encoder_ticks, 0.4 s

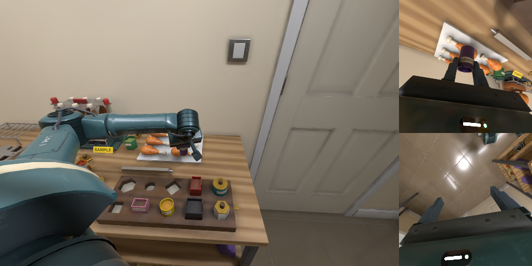R joints 143 81 -111 111 -70 116 -146, 330 -399 330, 0 0 -100, 0 100 0, 110. L joints 70 66 -77 115 -133 94 -82, 473 382 123, 35 43 -83, -77 64 0, 33. Torso joints 337. Base. Head 34 34. Camera 102 50 523, 68 46 -57, 56 -83 0
3675,2966,782,3315,1252,3364,383,110,2849,2800,1167,3361,538,3115,1116,33,337,0,0,2048,2439,2440

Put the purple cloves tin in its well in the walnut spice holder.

3675,2967,782,3315,1252,3364,384,110,2801,2914,1177,3537,570,3225,1337,0,337,0,0,2048,2439,2440
